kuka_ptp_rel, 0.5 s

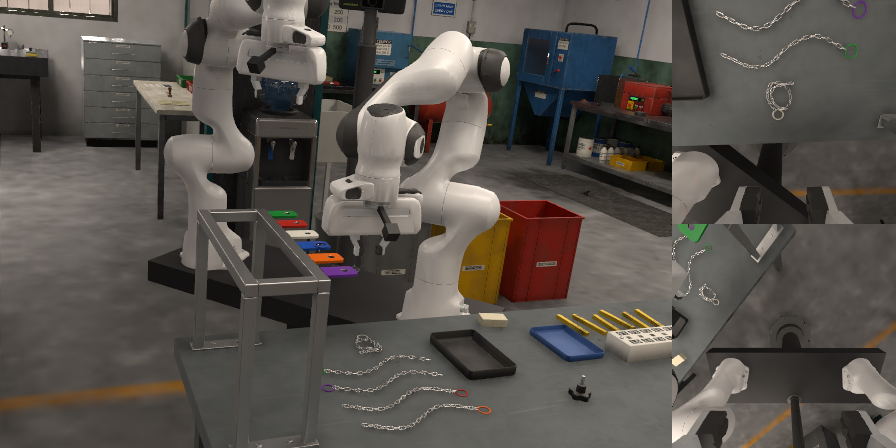R joints 45 2 7 78 0 99 51, 405 67 472, 0 0 -100, 0 -100 0, 80. L joints -8 -25 10 146 5 58 45, 460 336 206, 0 0 -100, 72 -69 0, 32. Camera 1718 864 667, -86 -42 -29, -46 88 9

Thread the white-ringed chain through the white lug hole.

L: PTP_REL {A1 0.35, A2 5.32, A3 1.16, A4 9.50, A5 0.51, A6 -14.79, A7 0.41}
